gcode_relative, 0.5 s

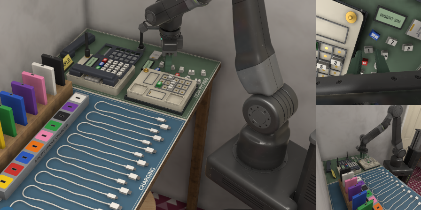R 489 -38 39, 0 0 -100, 73 -68 0, 26. Base. Camera -466 1027 1013, 53 -57 -63, -71 -70 3

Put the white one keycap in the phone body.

G91 G1 X0.1 Y-0.2 Z-18.2
